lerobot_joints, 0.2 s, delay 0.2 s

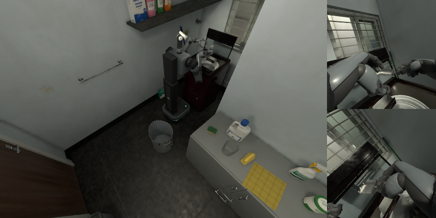R joints 15 14 -29 130 -29 -75 124, 585 -112 320, 82 53 -23, 53 -85 -7, 0, tips 17 37 123, 23 46 120, 6 57 124, -14 42 56. L joints 31 14 -10 128 43 -72 22, 559 2 360, 24 -66 -71, -72 37 -59, 53, tips 17 -12 124, 27 -82 125, 6 -81 125, -16 -82 121. Torso joints 692. Base. Camera -1026 -1091 1301, 34 50 -79, 77 -64 -8
{"right_j1.pos": 15.1, "right_j2.pos": 14.2, "right_j3.pos": -28.9, "right_j4.pos": 129.8, "right_j5.pos": -28.7, "right_j6.pos": -74.6, "right_j7.pos": 124.0, "right_grip.pos": 0, "right_thumb_x.pos": 17.1, "right_thumb_y.pos": 37.4, "right_thumb_z.pos": 122.7, "right_index_x.pos": 23.5, "right_index_y.pos": 45.9, "right_index_z.pos": 120.3, "right_middle_x.pos": 5.6, "right_middle_y.pos": 56.7, "right_middle_z.pos": 123.6, "right_ring_x.pos": -13.5, "right_ring_y.pos": 42.5, "right_ring_z.pos": 56.5, "left_j1.pos": 31.3, "left_j2.pos": 13.6, "left_j3.pos": -10.4, "left_j4.pos": 128.1, "left_j5.pos": 42.8, "left_j6.pos": -72.2, "left_j7.pos": 21.8, "left_grip.pos": 56, "left_thumb_x.pos": 16.9, "left_thumb_y.pos": -11.6, "left_thumb_z.pos": 123.5, "left_index_x.pos": 26.7, "left_index_y.pos": -81.7, "left_index_z.pos": 124.5, "left_middle_x.pos": 5.6, "left_middle_y.pos": -81.2, "left_middle_z.pos": 124.8, "left_ring_x.pos": -15.7, "left_ring_y.pos": -81.7, "left_ring_z.pos": 120.7, "t1.pos": 692.4, "forward.pos": 0.0, "left.pos": 0.0, "turn_left.pos": 0.0}

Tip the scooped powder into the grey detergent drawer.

{"right_j1.pos": 14.6, "right_j2.pos": 14.5, "right_j3.pos": -28.7, "right_j4.pos": 130.6, "right_j5.pos": -28.5, "right_j6.pos": -74.5, "right_j7.pos": 123.8, "right_grip.pos": 0, "right_thumb_x.pos": 23.8, "right_thumb_y.pos": 77.5, "right_thumb_z.pos": 98.7, "right_index_x.pos": 22.5, "right_index_y.pos": 33.1, "right_index_z.pos": 112.5, "right_middle_x.pos": 5.6, "right_middle_y.pos": 27.7, "right_middle_z.pos": 102.5, "right_ring_x.pos": -13.5, "right_ring_y.pos": 42.5, "right_ring_z.pos": 56.5, "left_j1.pos": 31.4, "left_j2.pos": 13.4, "left_j3.pos": -11.0, "left_j4.pos": 128.4, "left_j5.pos": 42.1, "left_j6.pos": -72.2, "left_j7.pos": 22.2, "left_grip.pos": 56, "left_thumb_x.pos": 16.9, "left_thumb_y.pos": -11.6, "left_thumb_z.pos": 123.5, "left_index_x.pos": 26.7, "left_index_y.pos": -81.7, "left_index_z.pos": 124.5, "left_middle_x.pos": 5.6, "left_middle_y.pos": -81.2, "left_middle_z.pos": 124.8, "left_ring_x.pos": -15.7, "left_ring_y.pos": -81.7, "left_ring_z.pos": 120.7, "t1.pos": 692.5, "forward.pos": 24.8, "left.pos": 0.5, "turn_left.pos": 1.8}
